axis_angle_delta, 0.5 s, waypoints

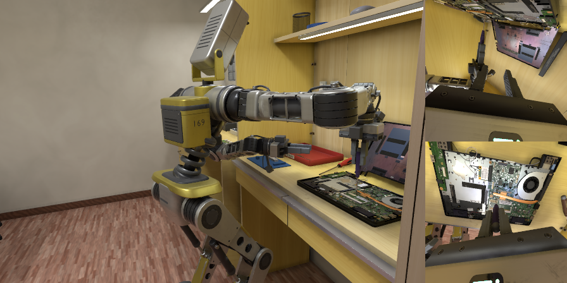R 281 -445 128, 0 0 -100, 5 -100 0, 13. L 260 -274 140, 46 -89 0, 89 46 0, 36. Base. Camera -572 -837 399, 58 78 -22, 80 -60 -5

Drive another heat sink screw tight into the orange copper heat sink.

right position: -0.1 0.0 -0.5; rotation: -0.01 -0.01 -1.00 10.2; gripper: 0.0
left position: 0.0 0.0 0.0
